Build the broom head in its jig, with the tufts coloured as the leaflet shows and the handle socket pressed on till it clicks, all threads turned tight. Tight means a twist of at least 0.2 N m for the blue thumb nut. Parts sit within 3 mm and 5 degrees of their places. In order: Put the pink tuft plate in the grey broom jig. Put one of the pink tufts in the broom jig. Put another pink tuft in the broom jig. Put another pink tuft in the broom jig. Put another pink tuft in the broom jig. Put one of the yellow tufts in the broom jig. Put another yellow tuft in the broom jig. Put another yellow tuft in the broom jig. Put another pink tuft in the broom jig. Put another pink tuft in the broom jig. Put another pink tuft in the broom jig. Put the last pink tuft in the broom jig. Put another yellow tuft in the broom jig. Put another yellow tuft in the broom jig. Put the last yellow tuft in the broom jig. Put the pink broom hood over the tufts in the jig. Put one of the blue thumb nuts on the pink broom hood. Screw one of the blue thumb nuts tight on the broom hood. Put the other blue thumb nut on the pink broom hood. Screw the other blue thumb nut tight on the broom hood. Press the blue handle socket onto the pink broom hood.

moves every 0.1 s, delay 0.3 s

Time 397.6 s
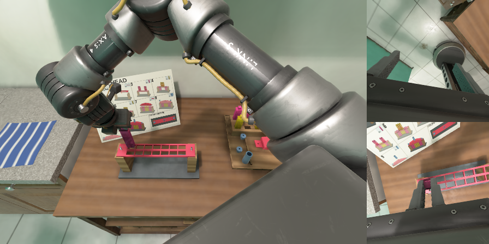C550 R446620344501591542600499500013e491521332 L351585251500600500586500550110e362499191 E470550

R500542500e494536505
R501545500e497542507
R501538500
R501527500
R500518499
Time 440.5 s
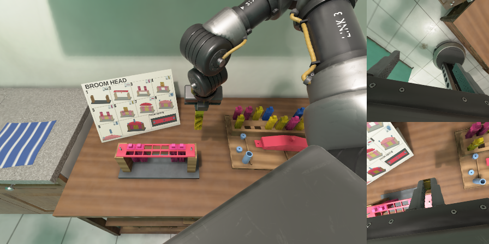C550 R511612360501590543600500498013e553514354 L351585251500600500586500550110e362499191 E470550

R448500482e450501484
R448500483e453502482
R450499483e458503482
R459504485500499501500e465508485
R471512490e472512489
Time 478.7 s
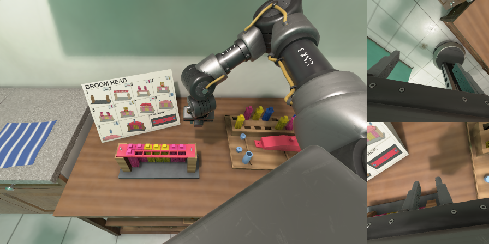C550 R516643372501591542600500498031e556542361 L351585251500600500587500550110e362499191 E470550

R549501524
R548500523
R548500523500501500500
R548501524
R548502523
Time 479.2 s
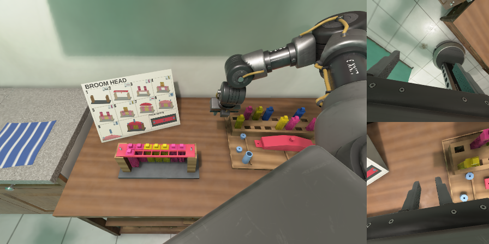C550 R542644384501591542600500498031e591548354 L351585251500600500586500550110e362499191 E470550

R548501522
R548501522
R544502521
R536506518
R526511513
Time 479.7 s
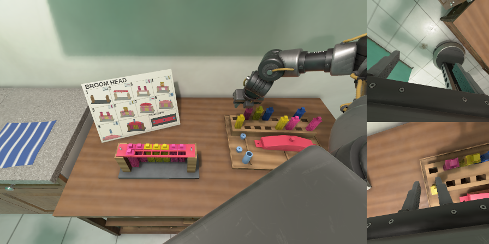C550 R568644397501591542600500497031e612551341 L351585251500600500587500550110e362499191 E470550

R514513507
R505511503
R500506501
hold
hold
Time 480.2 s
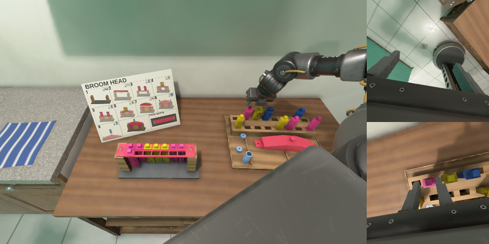C550 R583649404501591542600500497031e618553336 L351585251500600500587500550110e362499191 E470550

hold
hold
R500506500
R500512500
R500514500
R500511500
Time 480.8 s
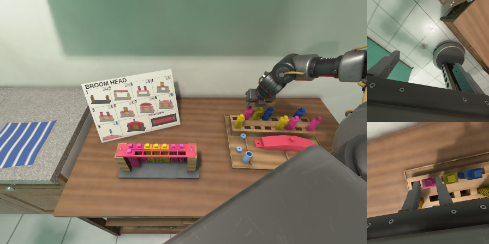C550 R583651404501591542600500497031e618554336 L351585251500600500586500550110e362499191 E470550

R500506499
hold
hold
R500500500500500500469
hold
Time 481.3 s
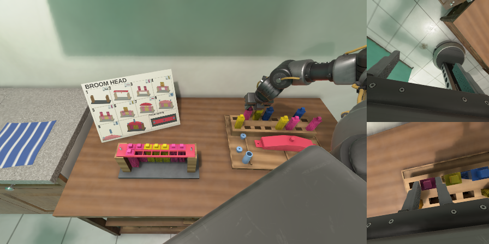C550 R583656404501591542600500497031e616556338 L351585251500600500587500550110e362499191 E470550

hold
hold
hold
hold
R500498500
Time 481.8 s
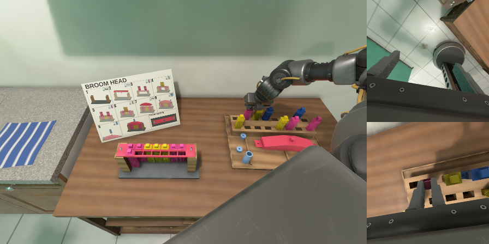C550 R583656404501591542600500497014e616556338 L351585251500600500586500550110e362499191 E470550

R500492500
R500484500
R500469500
R500456500
R500449499
R499447499
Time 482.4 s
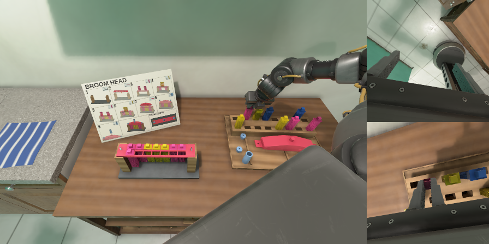C550 R583653404501591542600500497013e617555337 L351585251500600500586500550110e362499191 E470550

R495446497
R488450494500500499500
R476459488e493486506
R464468483e487483512
R456481478e481484517
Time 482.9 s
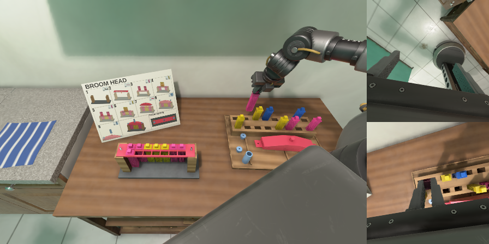C550 R582626404501591543600501497013e622549332 L351585251500600500586500550110e362499192 E470550

R452492475e476482520
R451499474e470481523
R451500475e464476524
R451501475499499500500e458475524
R451500474e454471522
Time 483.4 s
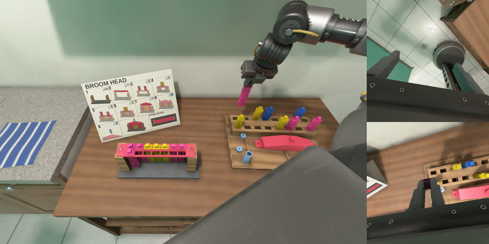C550 R563612394502590543600500497013e615541338 L351585251500600500586500550110e362499192 E470550

R452500474e449475521
R452499474e444474518
R451500474e438475515
R451500475e436478511
R452500475e437485507
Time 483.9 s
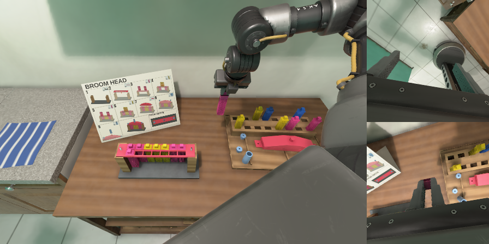C550 R535612379501590543600499498013e585525352 L351585251500600500587500550110e362499192 E470550

R452500474e435483501
R452500474500499501500e434480494
R452499475e437485491
R453499475e441493489
R452500475e443497487
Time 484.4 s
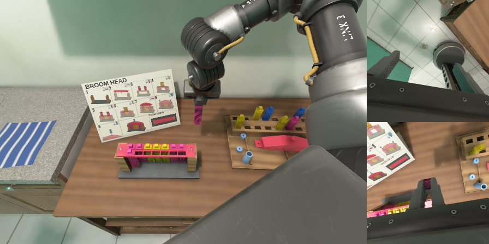C550 R511612367501590543600500498013e557516355 L351585251500600500586500550110e362499191 E470550

R452500475e446499484
R452500475499499500500e447494477
R452500475e449491472
R452499475e453495472
R456499476
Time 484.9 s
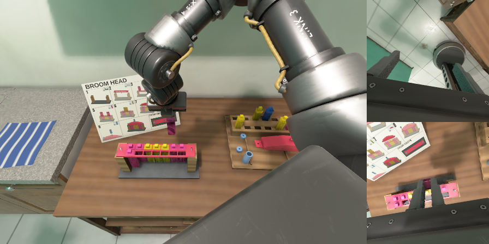C550 R485612353501590543600500498013e524512348 L351585251500600500586500550110e362499192 E470550

R460501478
R470509484
R480516490
R491517496
R498513499
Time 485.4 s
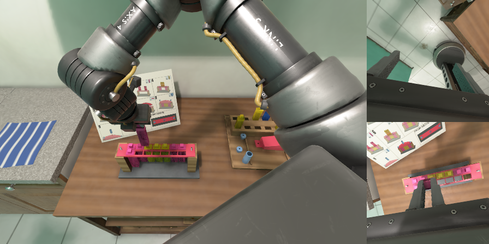C550 R461612340501591542600500499013e501511335 L351585251500600500586500550110e363499192 E470550

R501507500
hold
hold
hold
R500502500
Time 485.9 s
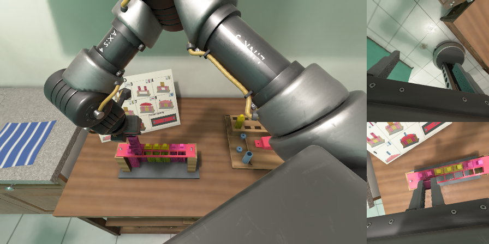C550 R455619337500591542600500499013e494517333 L351585251500600500587500550110e362499191 E470550

R500505501
R500509501
R500514500
R500525500
R501535500e489525500
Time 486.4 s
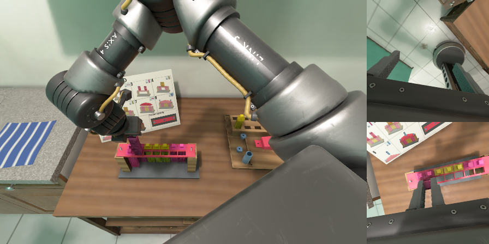C550 R455620337500591542600500499013e494518333 L351585251500600500586500550110e362499192 E470550

R501542500
R500544500e491542504
R500537500e497540507
R501528500e499531505
R501518500
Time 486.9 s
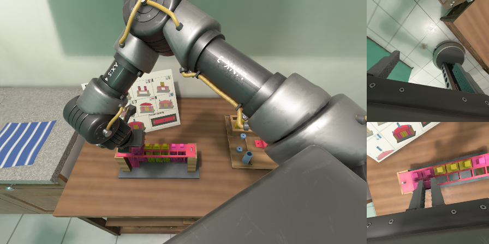C550 R455640337501591542600500499013e489534334 L351585251500600500586500550110e362499192 E470550

R501512501501500500511
R500506500
R500502500
hold
hold
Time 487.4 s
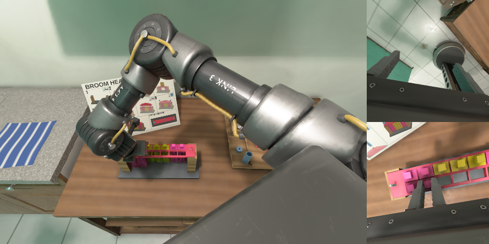C550 R455650338501590543600500499022e488544335 L351585251500600500587500550110e362499192 E470550

hold
hold
R501492500
R504484501500500500507
R516480504
R530482508
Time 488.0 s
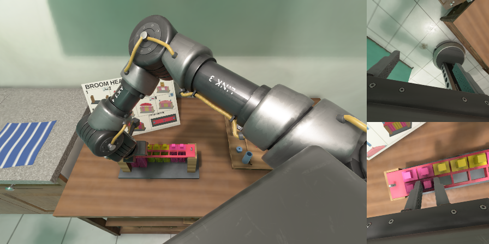C550 R455650338501590543600500499024e488545335 L351585251500600500586500550110e362499192 E470550

R543489512501500500500
R551497515502500500500e530492521
R555501515e533494521
R555501515501500500500
R555501515502501500500
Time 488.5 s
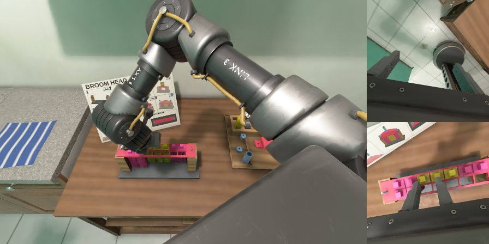C550 R469642342500590544600500499031e496537342 L351585251500600500587500550110e362499192 E470550

R556501515
R555501515501500499500
R555501515502500499500e544501516
R555501515e552503515
R554501515501501500500e569510515
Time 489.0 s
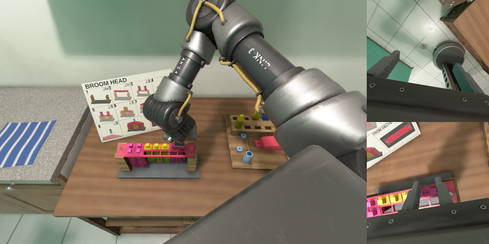C550 R499642350500589546600500499031e517536353 L351585251500600500586500550110e362499192 E470550

R555501515502501500500e579514511
R555501515e584513503
R555501515502500500500e598517492
R555501515e609523479
R555501514502500500500e612528461
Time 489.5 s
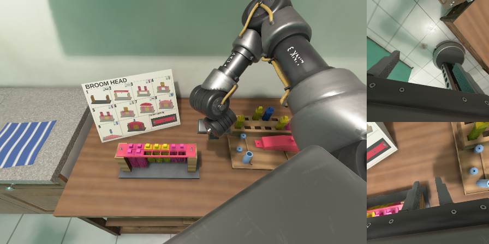C550 R529643358501587549600500498031e550540361 L351585251500600500587500550110e362499191 E470550

R555501514e608529445
R556500515502500500500e593520436
R556501516502501500500e574511435
R554500515502500500500
R554500515502500500500
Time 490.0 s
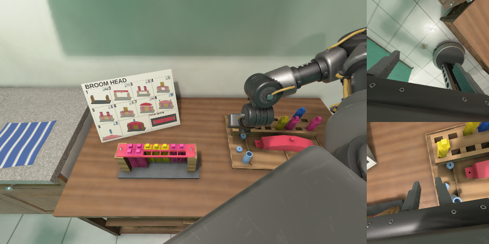C550 R558643366501586551600500498031e606552346 L351585251500600500587500550110e362499191 E470550

R554500515502500500500
R555500516502500500500
R554501515502500500500
R554501515502500500500e516502465
R553501515502500500500e512503471
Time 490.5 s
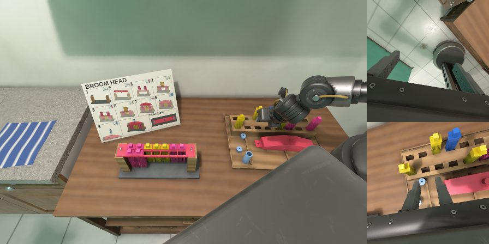C550 R588643374502585553600499497031e636555314 L351585251500600500587500550110e362499192 E470550

R553501515502500500500e508502478
R554501514502500500500e506500483
R551501514e504500489
R542505512502500500500
R531510509
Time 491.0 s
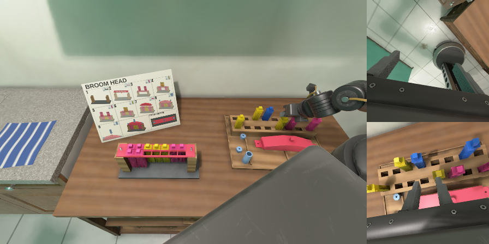C550 R617644383502583556600500497031e643556297 L351585251500600500587500550110e362499192 E470550

R518513504
R507512501
R501507500
hold
hold
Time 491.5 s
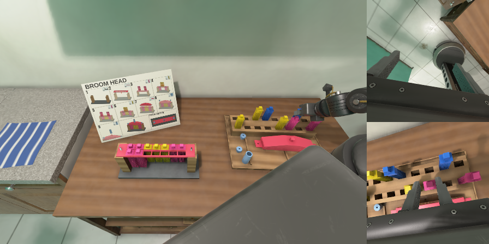C550 R634649387502582557600500497031e643556296 L351585251500600500587500550110e362499191 E470550

R500506500
R500512500
R500514500
R499511500
R500506500
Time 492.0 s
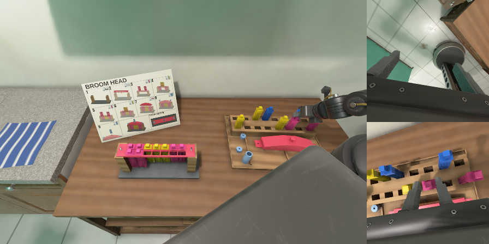C550 R634652387502582558600500497031e643556298 L351585251500600500586500550110e362499192 E470550

hold
hold
R500500499500501500469
hold
hold
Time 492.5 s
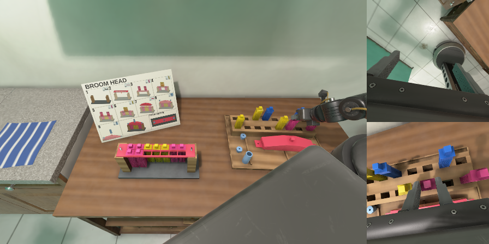C550 R634656387502582558600500497031e642557301 L351585251500600500587500550110e362499191 E470550

hold
hold
hold
R499498500
R499492500
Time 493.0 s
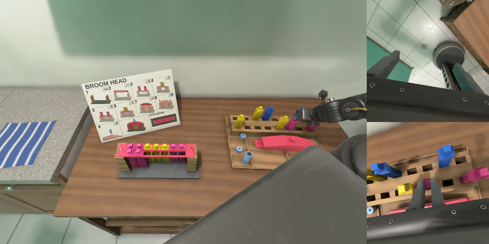C550 R634656387502582558600500496013e642557301 L351585251500600500587500550110e362499191 E470550

R500483500
R500469500
R500456500
R500448500
R499445500e506494481
R493445500e504496487
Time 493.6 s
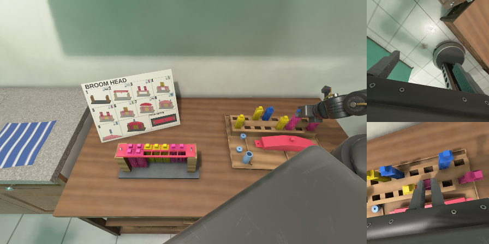C550 R634648387502582558600500496013e643555296 L351585250500600500586500550110e362499191 E470550

R485449501
R471459502
R458471502
R449483502500499500500
R445493502
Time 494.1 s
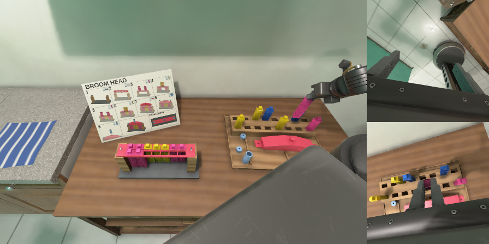C550 R631620387502582558600500496013e645552289 L351585251500600500586500550110e362499192 E470550

R444499502
R444500502
R444501501
R443500500
R444500497
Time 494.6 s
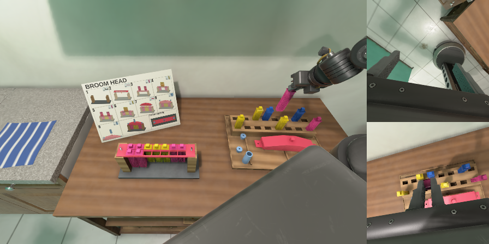C550 R605611388502581558600500497013e642550300 L351585251500600500587500550110e362499192 E470550

R446500495
R455500494
R464501493499499500500e474494531 Le500500499
R469500493e476483526 Le500500499
R466498491e469475529
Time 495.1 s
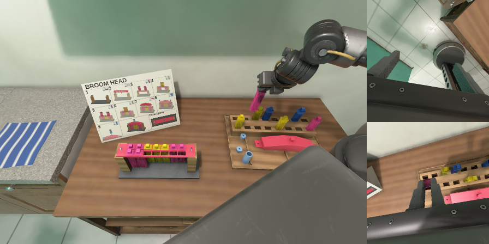C550 R575612387502581558600500497013e629551324 L351585251500600500586500550110e362499191 E470550

R458500487e457466535
R451500483e441460539
R449499479e429459537
R449500475e421462532
R451500472e412459523
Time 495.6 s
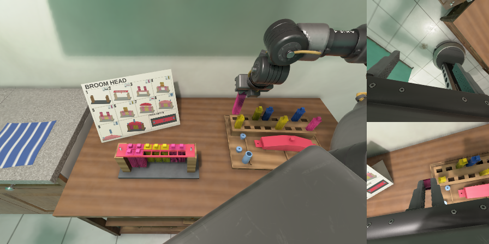C550 R555612382501582558600500498013e611541341 L351585251500600500586500550110e362499192 E470550

R454500470e404455511
R456500468500499500500e397455497
R456500467e396460484
R456500466e396460468
R458500466e404467455
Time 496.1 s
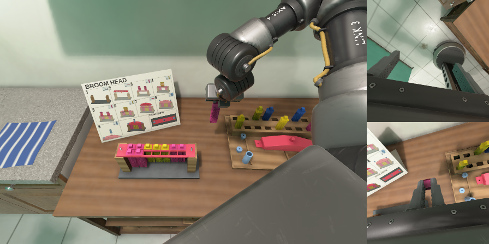C550 R529612369501582558600500498013e567518355 L351585251500600500587500550110e362499191 E470550

R459499465e424485460
R459499465e442498468
R460500467e451500469
R466504472e459503471
R474512479e467511480
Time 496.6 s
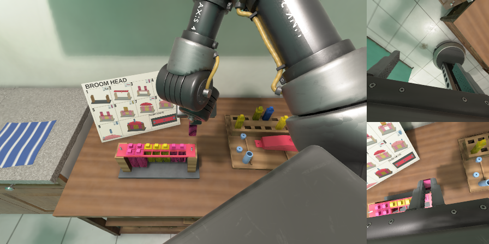C550 R506611351501581558600500499013e516501339 L351585251500600500586500550110e363498192 E470550

R483517487e475516490
R493516494
R499511499
hold
R501501500
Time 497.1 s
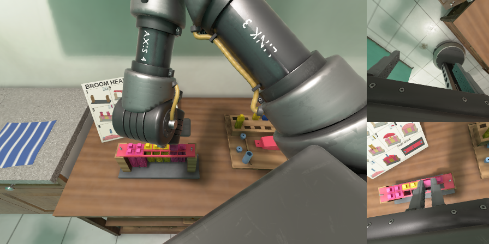C550 R490615338501582558600500499013e494506326 L351585251500600500586500550110e363499192 E470550

hold
hold
R500503500
R500506500
R500510500
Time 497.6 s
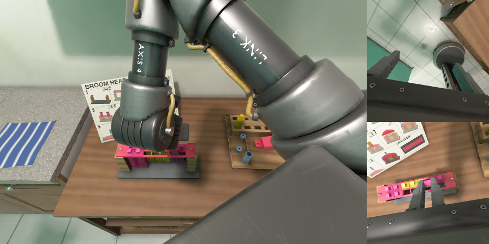C550 R489619337501582558600500499013e492509326 L351585251500600500586500550110e362499191 E470550

R500514500
R500524500e494532513
R500534500e493545516
R501543501e489550510
R501545501
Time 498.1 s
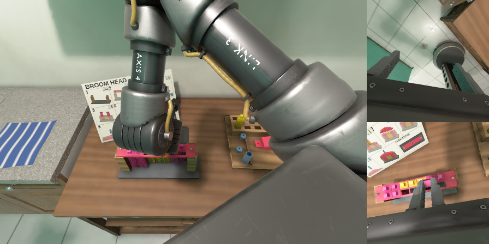C550 R489624337501582558600500499013e489518329 L351585251500600500586500550110e362499192 E470550

R500537499
R500527499
R501518500
R501512500500499500511
R500506500
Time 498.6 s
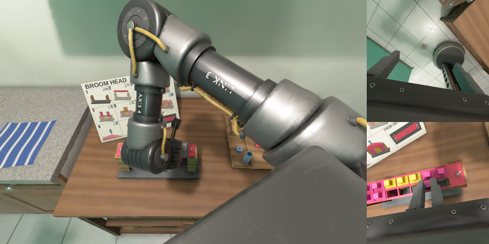C550 R489643337501582558600500499013e485537331 L351585250500600500587500550110e362499191 E470550

R500502500
hold
hold
hold
R501493501
